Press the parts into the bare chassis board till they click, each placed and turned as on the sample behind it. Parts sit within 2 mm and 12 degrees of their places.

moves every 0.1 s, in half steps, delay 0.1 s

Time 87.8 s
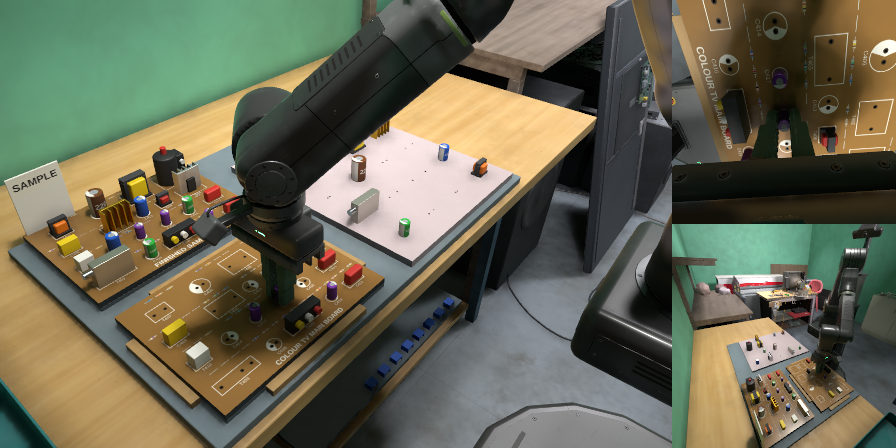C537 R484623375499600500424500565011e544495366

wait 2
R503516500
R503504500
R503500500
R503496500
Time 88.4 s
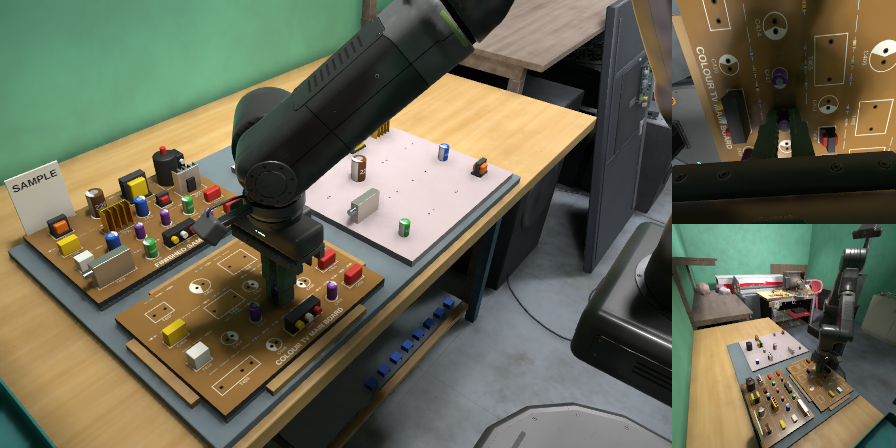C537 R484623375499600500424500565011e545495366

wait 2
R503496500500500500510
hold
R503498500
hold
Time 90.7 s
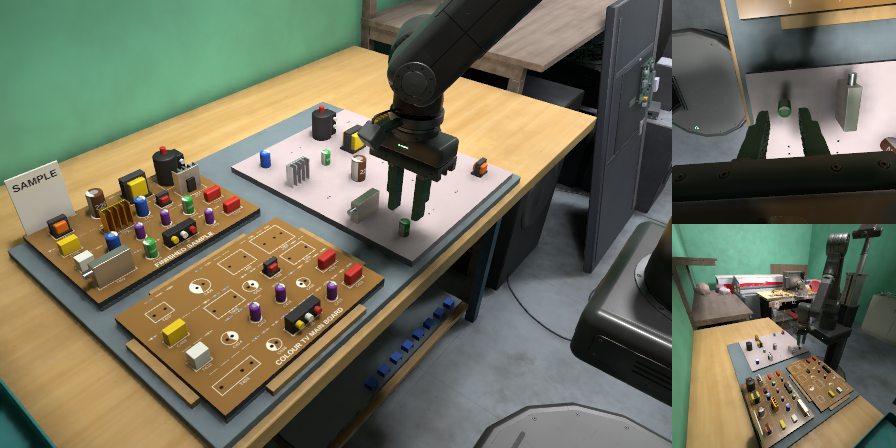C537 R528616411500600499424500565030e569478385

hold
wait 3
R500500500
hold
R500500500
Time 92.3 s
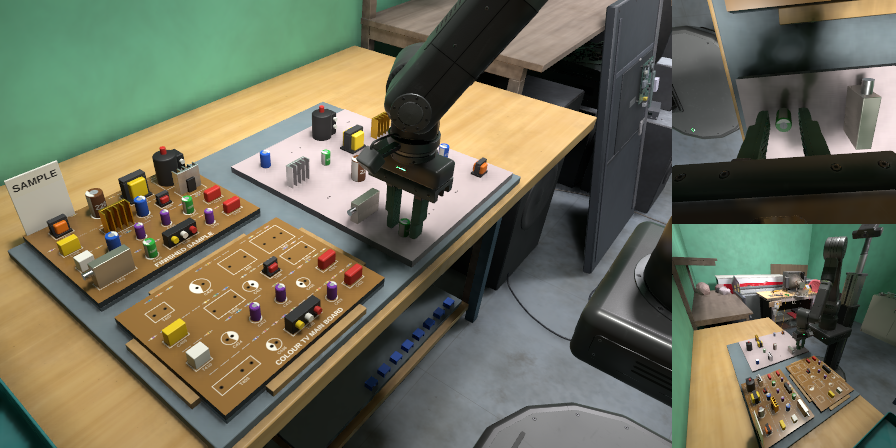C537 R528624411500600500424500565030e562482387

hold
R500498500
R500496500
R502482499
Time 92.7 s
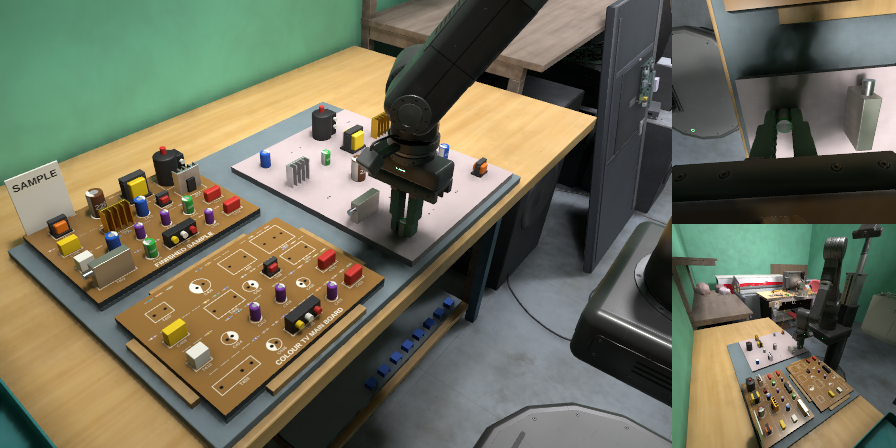C537 R527624411500600500424500565014e561483387

R499464496
R486442480
R469432461
R449452431
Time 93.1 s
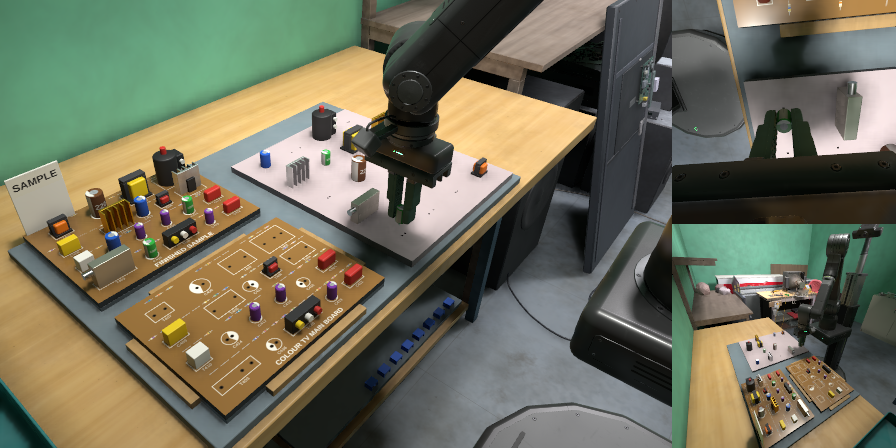C537 R525614408500600500424500565014e567479384

R428480409
R419496398
R418500397
R419500395
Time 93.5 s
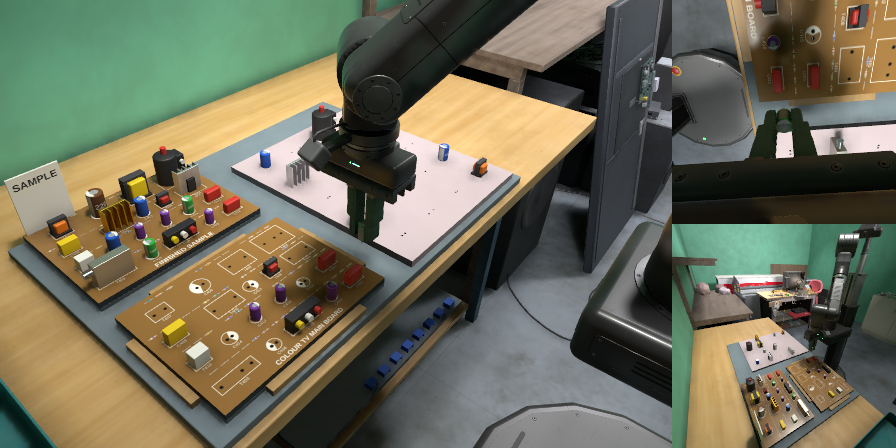C537 R509610388501600500424500565014e566479374

R421500397
R420502400
R424506404
R444526427
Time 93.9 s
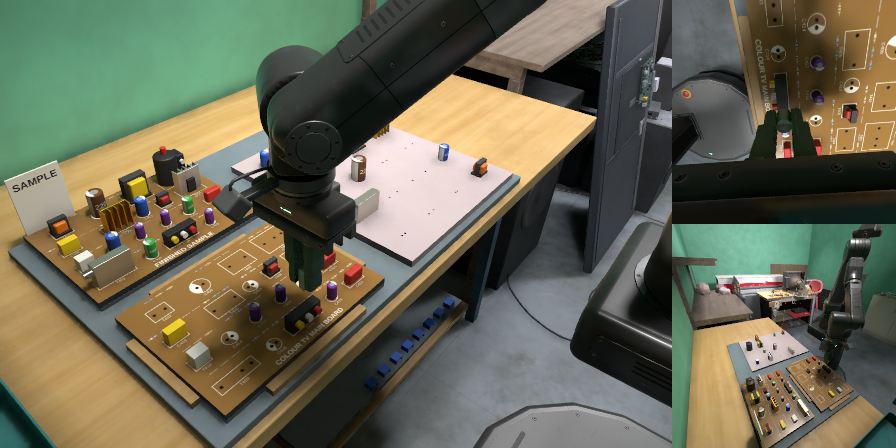C537 R491610365500600500424500565014e557485363

R465546456
R483546480
R496532495
R503514500
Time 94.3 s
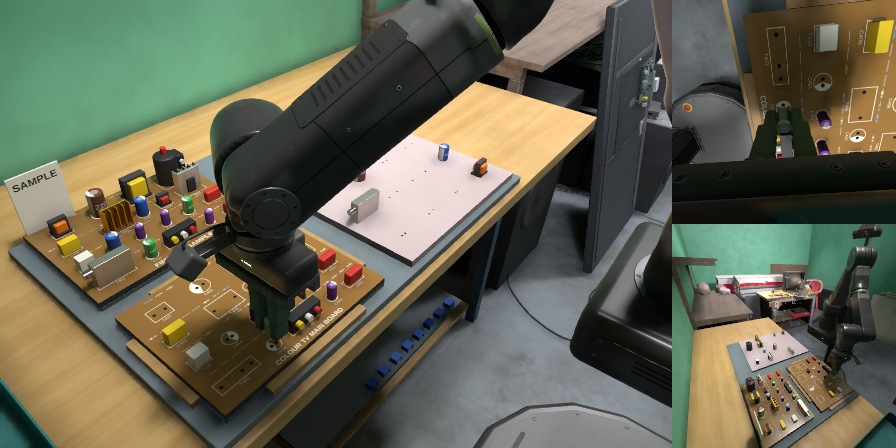C537 R483619357500600500424500565014e548493356

R504504502
hold
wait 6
R503502500
R502506499498500501500
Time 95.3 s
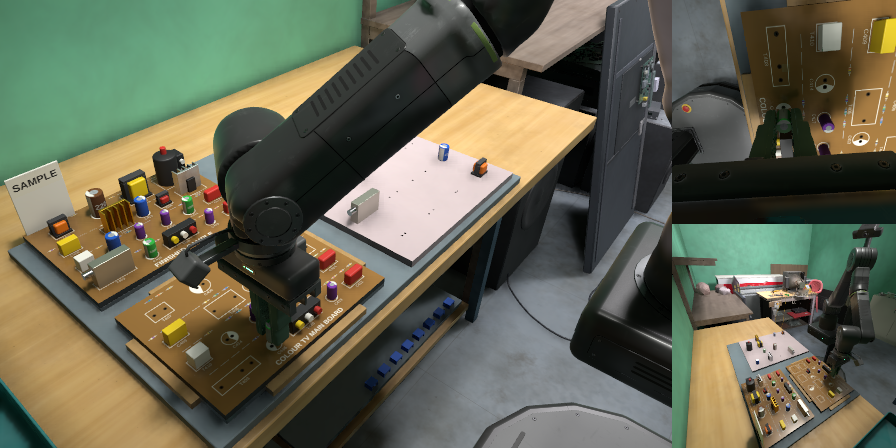C537 R484620357500600500424500565014e547494356

R503506500
R505504503
R505506503
R503512500
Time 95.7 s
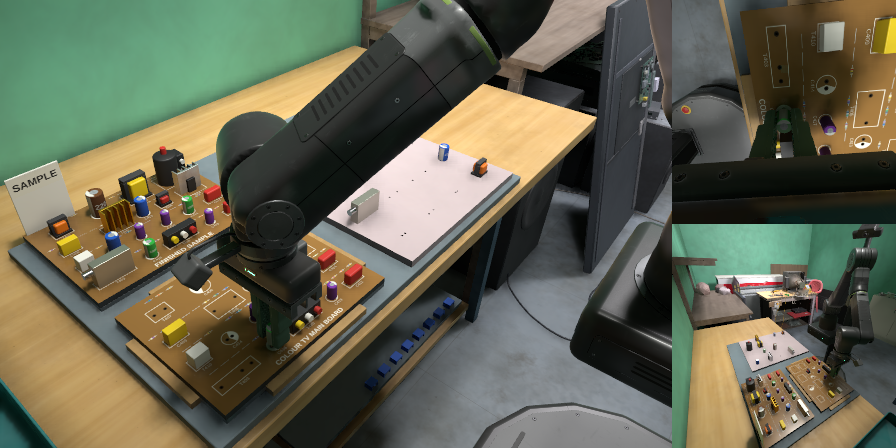C537 R484622357499600499424500565014e547494356

R503524500
R503530500
R503528500
hold
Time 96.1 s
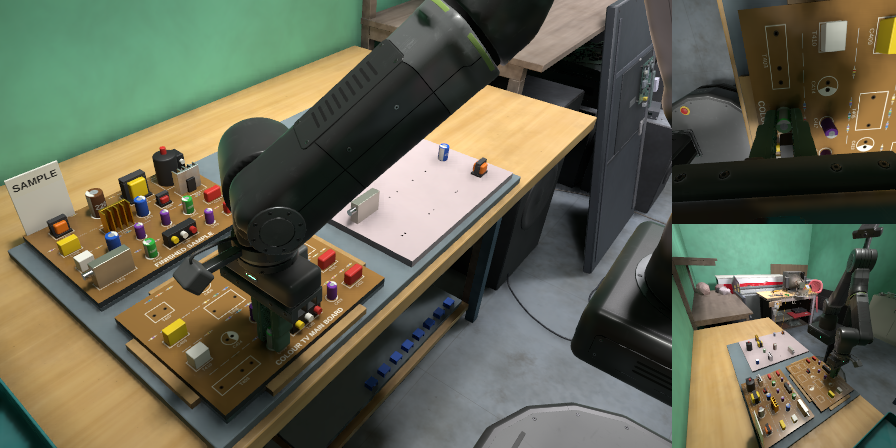C537 R484623357499600499424500565014e546495356

hold
R503516500
R503506500
R503500500
R503496500
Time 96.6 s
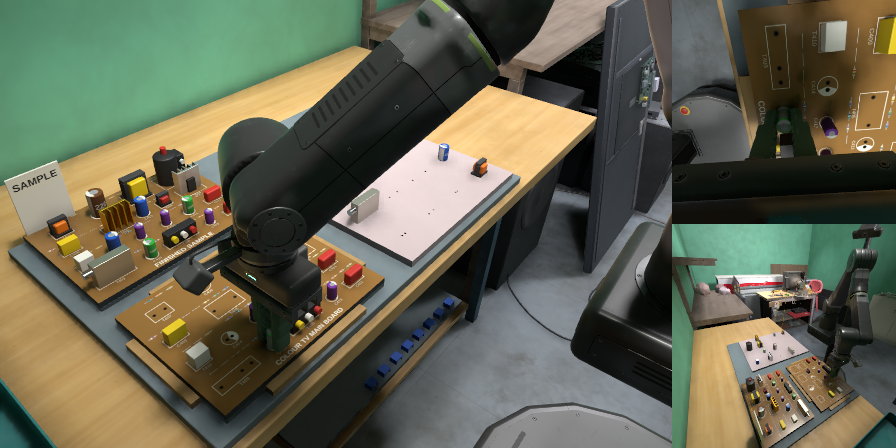C537 R484623357499600499424500565014e546495356

hold
R503494500
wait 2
R503496500500500500510
R503498500
hold
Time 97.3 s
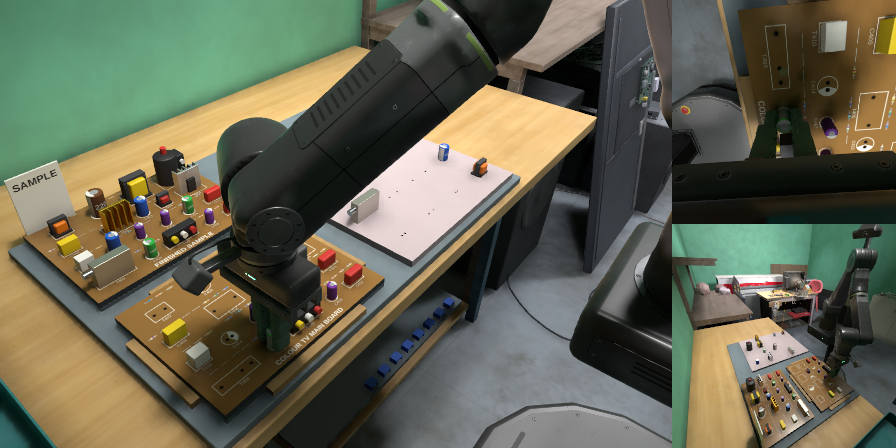C537 R484623357500600499424500565014e546495356

hold
hold
R501496502
R501484502
R503468503
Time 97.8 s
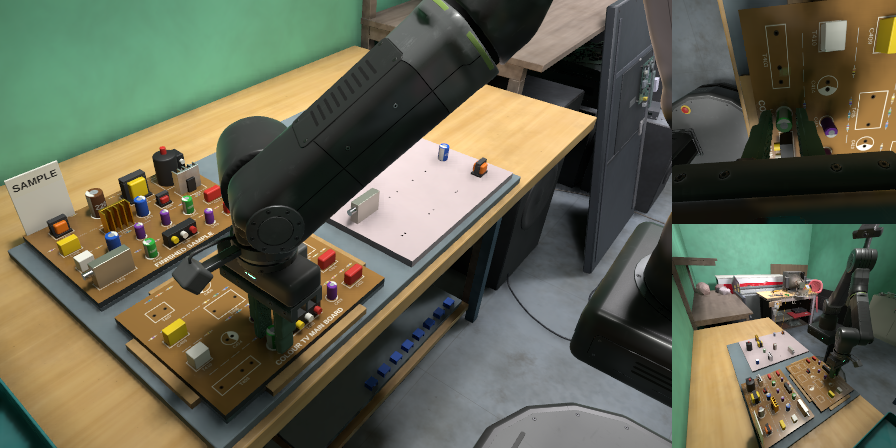C537 R484622357500600499424500565024e546495356

R504450517
R507442539500500500506
R510458573
R514484601
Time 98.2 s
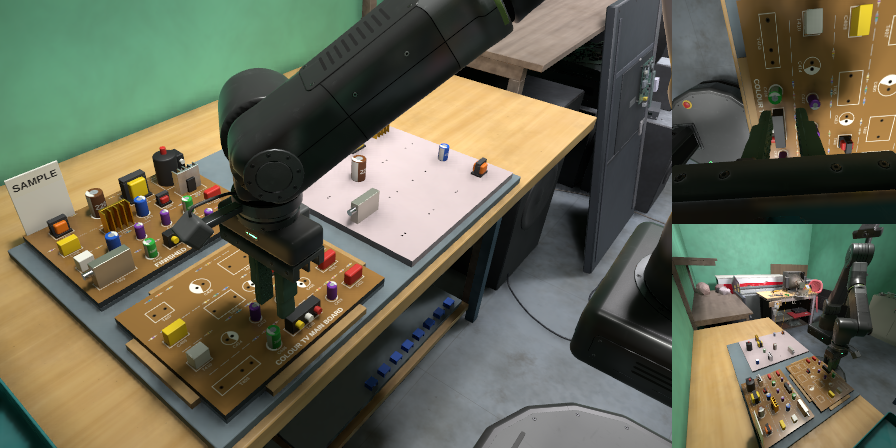C537 R485612363500600499424500565024e551490359

R517498616
R517498622
R517498622
R517500619
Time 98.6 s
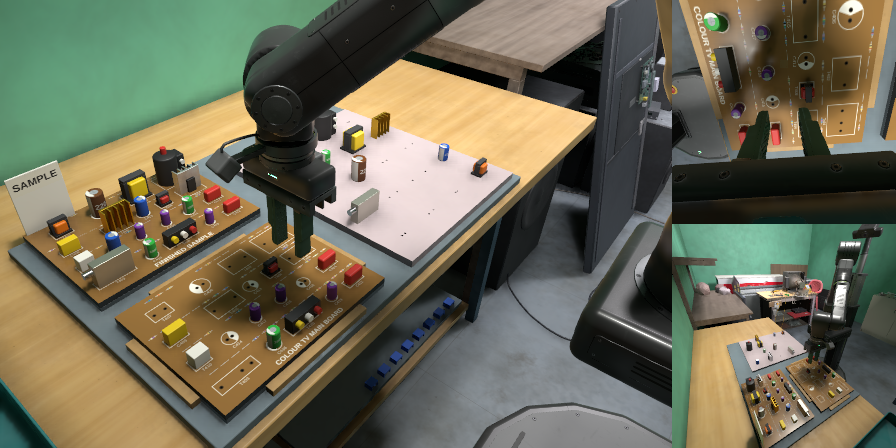C537 R488611389500600499424501565030e553488372

R517500619
R518498621
R518498621
R518498621
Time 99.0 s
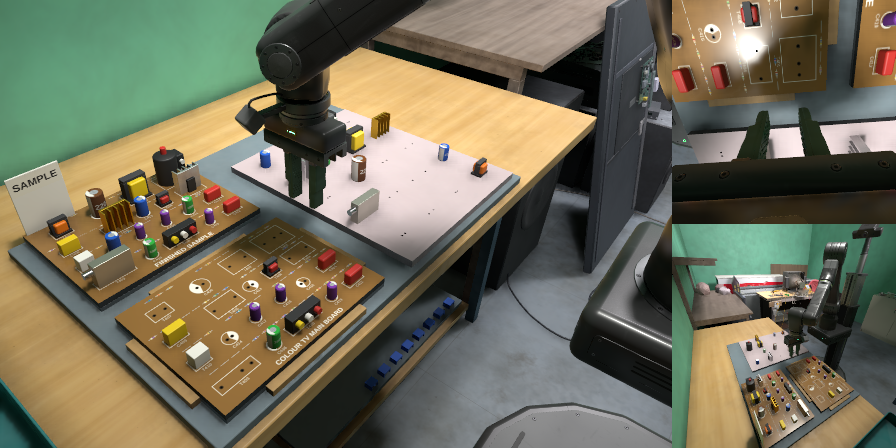C537 R491611416500600499424501565030e553489386

R517498619
R517500619
R517500619503500500500
R517502616
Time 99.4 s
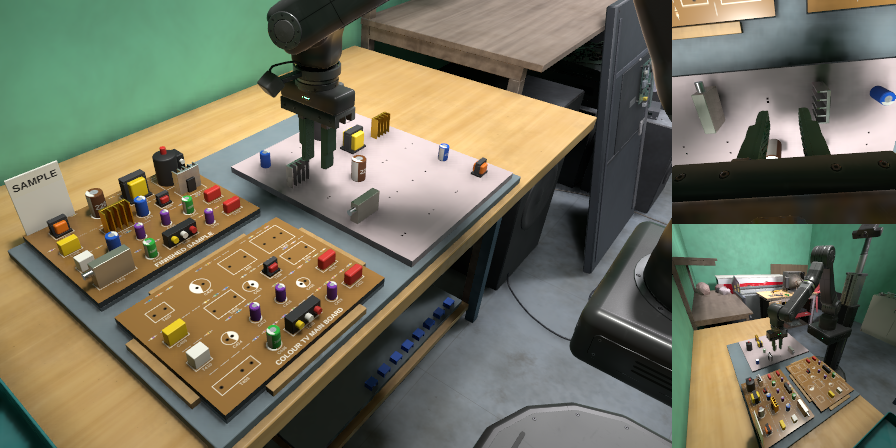C537 R495611443500600499424501565030e552492400

R515512598502500499500
R511524572
R507528539
R503524513
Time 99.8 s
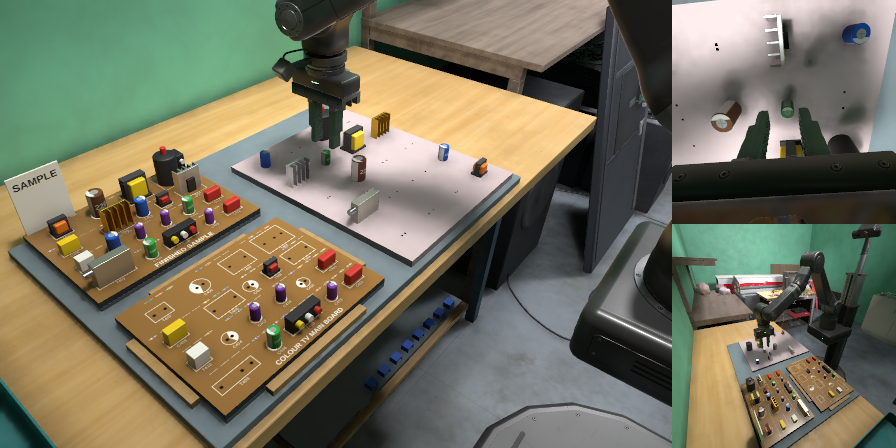C537 R498615462500600499424501565030e551498412

R501512502
hold
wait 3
R500500497
hold
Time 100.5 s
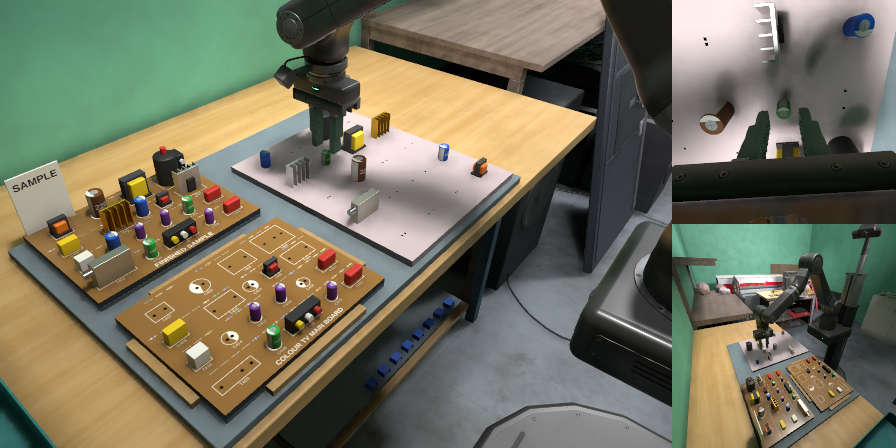C537 R498618463500600500424500565030e550500414

hold
hold
R502510499
R502522499
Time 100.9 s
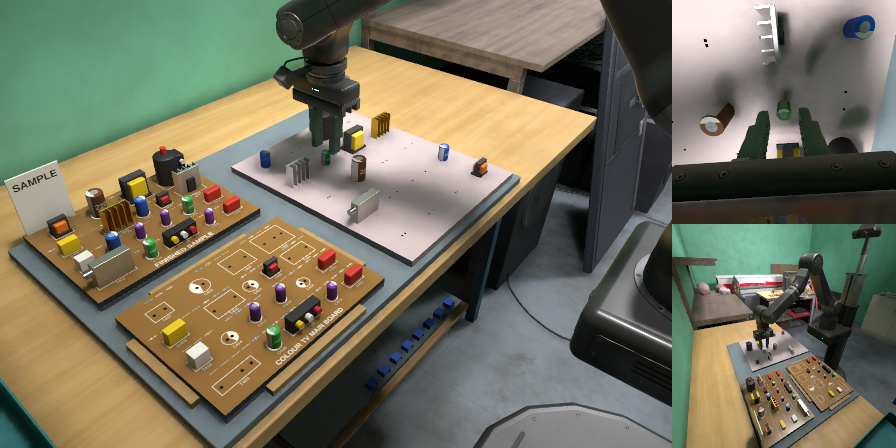C537 R498618463500600500424500565030e550500414

R502526499
R502522499
R502512499
R502504499500500500470
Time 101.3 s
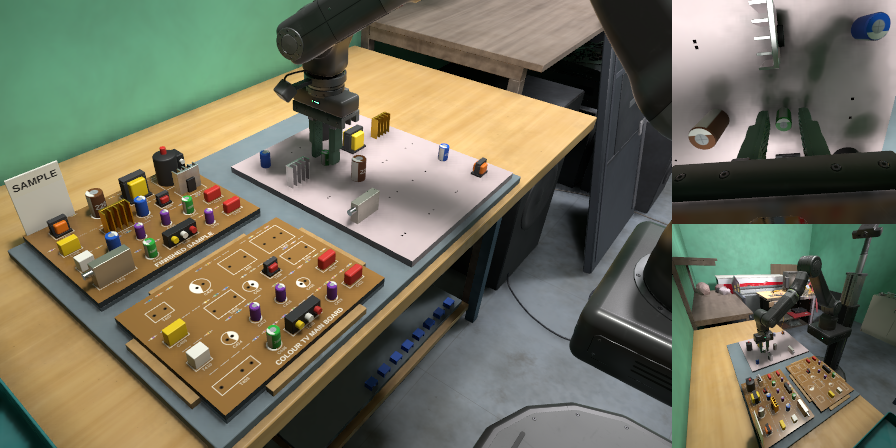C537 R498623463500600500424500565030e548503415

hold
R502500499
hold
hold
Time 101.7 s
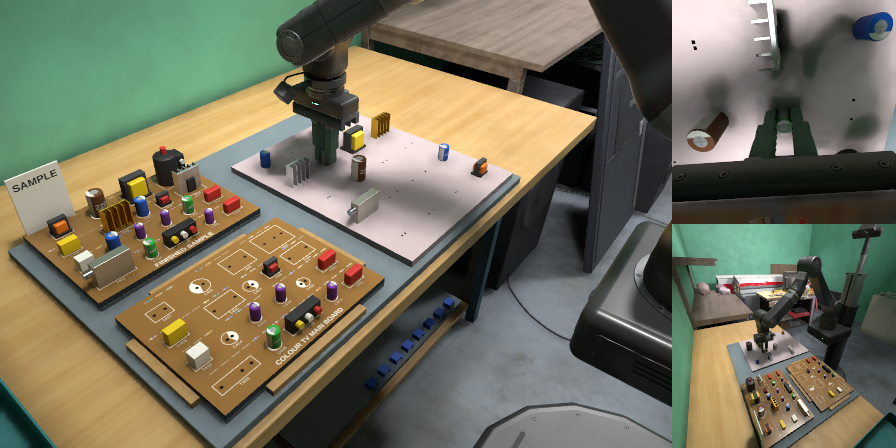C537 R497624462500600500424500565014e547503415

hold
R503498500
R503486500
R502468496
R500440482
R499422462
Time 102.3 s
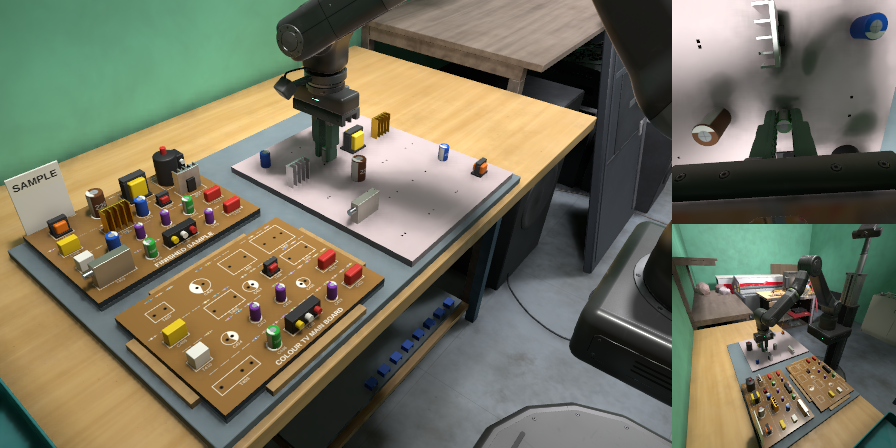C537 R498621462500600500424501565014e549502414

R496434427
R491460397
R491482382
R492494379
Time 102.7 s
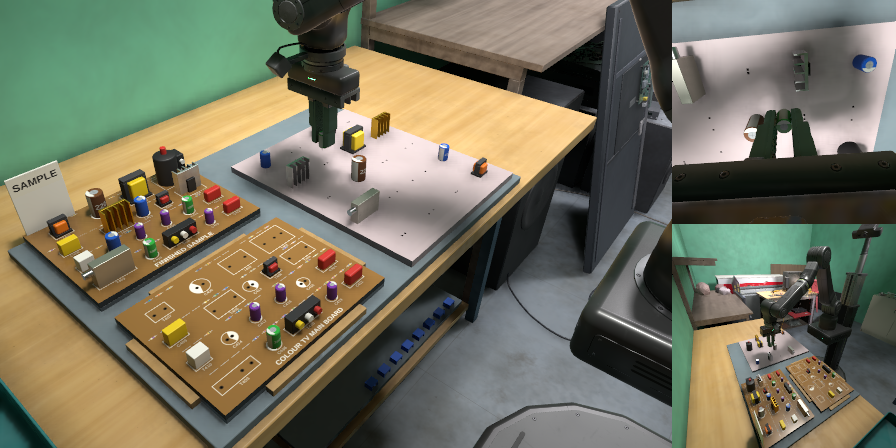C537 R496608447500600500424500565014e554492403

R493498380
R493498380
R492498379
R492500379
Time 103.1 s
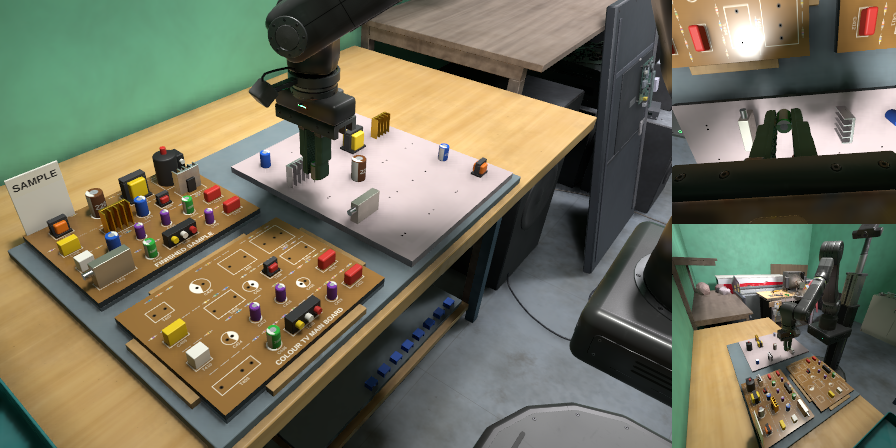C537 R494607420500600500424500565014e556487389

R493508380
R494522385
R494544403
R496558427
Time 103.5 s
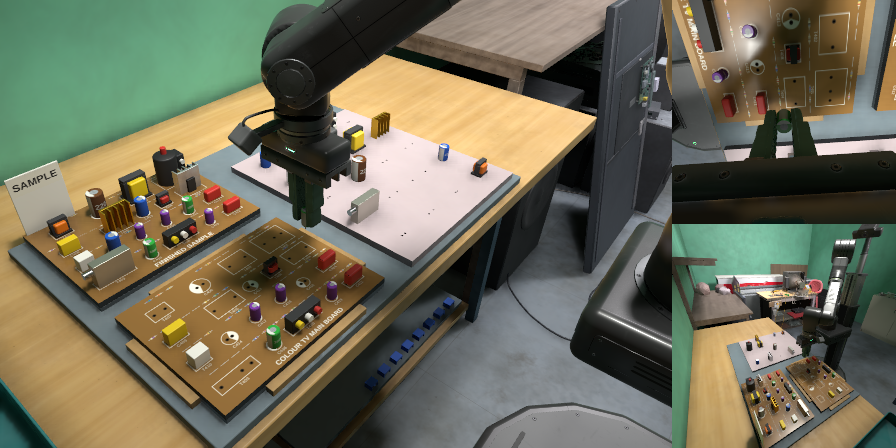C537 R492609394501600500424500565014e555486375

R499548459
R501528486
R503512500
hold
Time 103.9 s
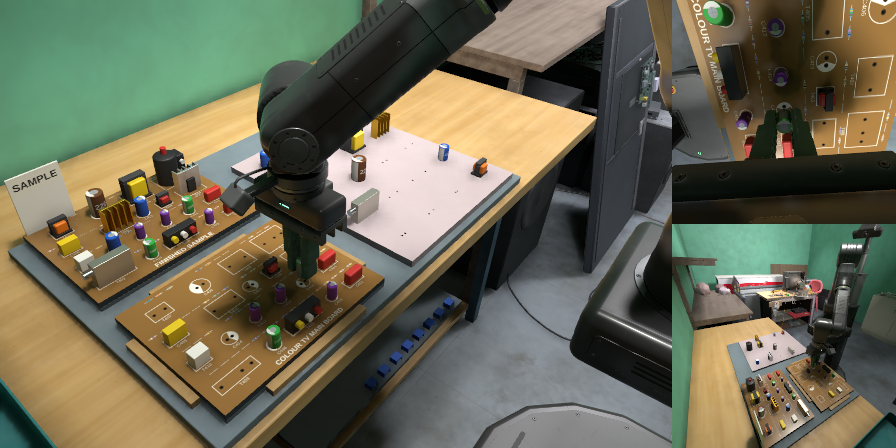C537 R491620383501600500424501565014e549490370

hold
hold
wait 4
R502502499
R502506499
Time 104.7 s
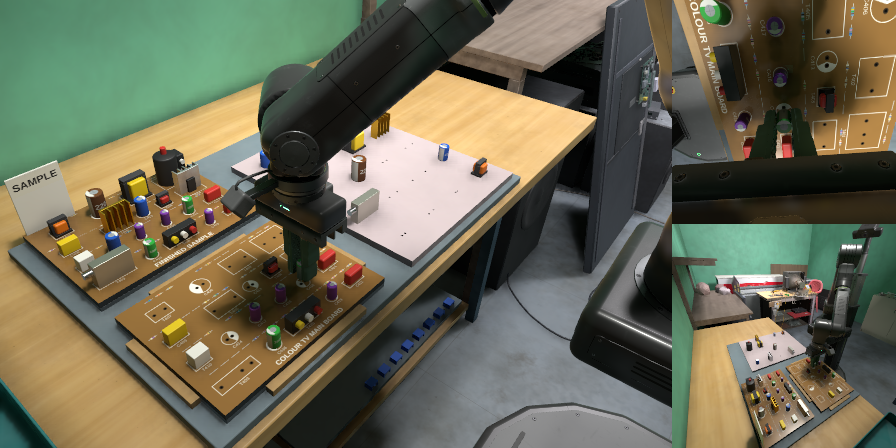C537 R491620383501600500424501565014e549491370

R504506502
R507504505
R504508502
R503514500500500500500
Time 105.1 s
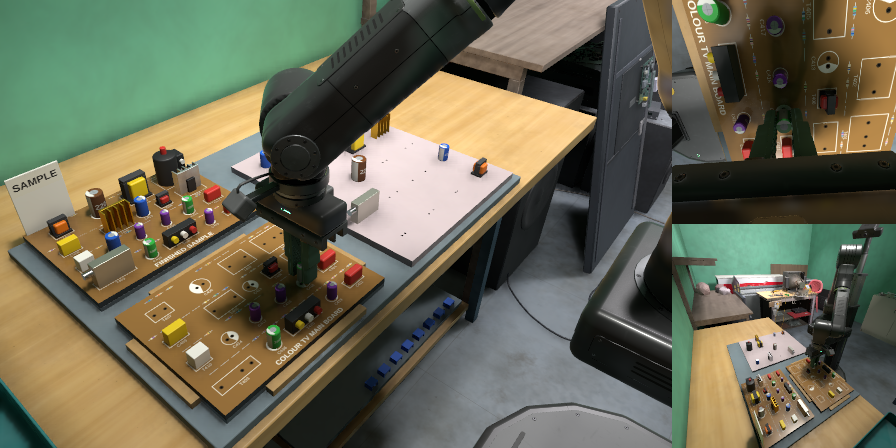C537 R491621383500600499424500565014e548491370

R503524500
R503530500
R503528500
hold
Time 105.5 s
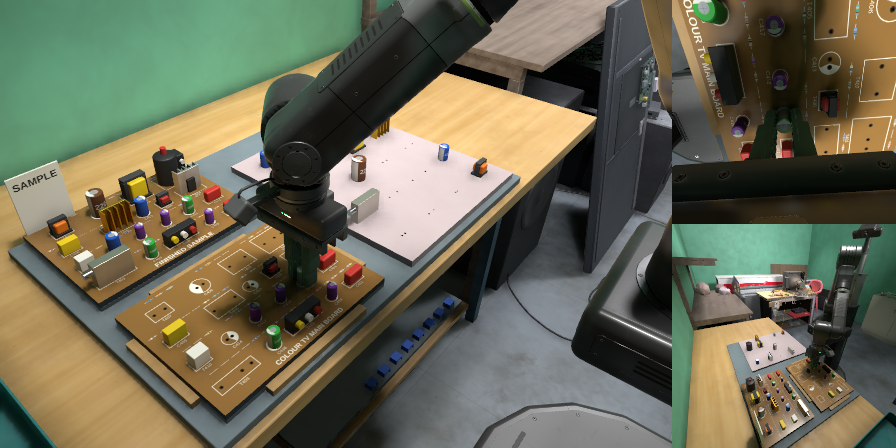C537 R491623383500600500424500565014e547492370

hold
R503516500
R503506500
R503500500
R503496500
